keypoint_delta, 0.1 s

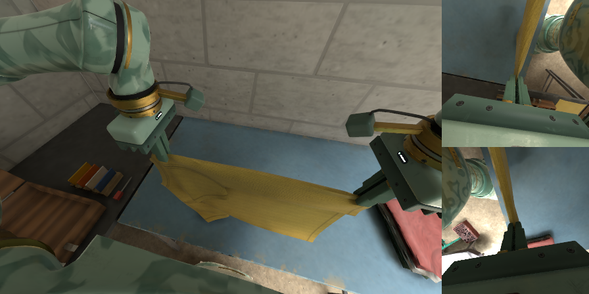R 251 261 110, 1 100 0, 25 0 97, 3. L -122 260 205, 1 100 0, -24 0 -97, 4. Base. Camera 1410, 0 76 65, 100 0 0

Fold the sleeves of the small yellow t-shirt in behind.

R505517522501501505499501496 L506517522501501505499501496 B500500500
